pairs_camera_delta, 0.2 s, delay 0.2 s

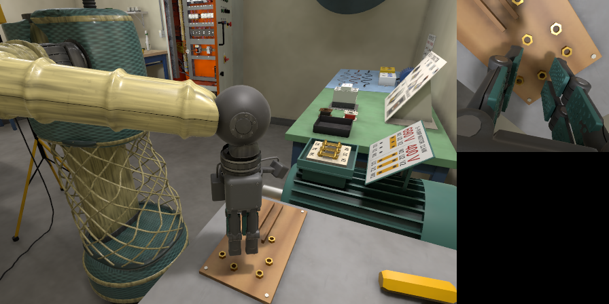R 24 155 480, 3 90 44, 9 44 -89, 34. Base. Camera 420, -3 -90 -44

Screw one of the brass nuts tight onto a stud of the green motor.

position x=-16 y=+23 z=-12 rotation rx=-0.5 ry=-3.2 rz=-1.1 | base forward=+0 left=+0 turn_left=+0.0
